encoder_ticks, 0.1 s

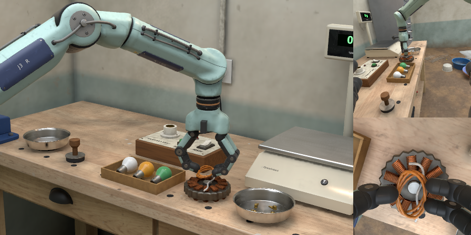R joints -4 55 -45 62 -3 77 17, 703 -465 60, 1 0 -100, 35 -94 1, 34, tips 0 -29 159, 15 26 160, -15 27 160. L joints 24 25 1 121 41 91 -88, 516 139 248, 19 -98 -7, -98 -19 -3, 152, tips 0 92 177, 15 -91 178, -15 -91 178. Torso joints 530. Camera -505 -1261 624, 77 57 -28, 60 -80 1
2007,2669,1532,2752,2018,2918,2243,34,0,-29,159,15,26,160,-15,27,160,2317,2337,2056,3423,2513,3079,1044,152,0,92,177,15,-91,178,-15,-91,178,530

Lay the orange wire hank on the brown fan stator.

2024,2684,1541,2742,2024,2914,2236,19,0,-27,158,15,24,159,-15,25,159,2317,2338,2056,3422,2512,3080,1044,152,0,92,177,15,-91,178,-15,-91,178,530
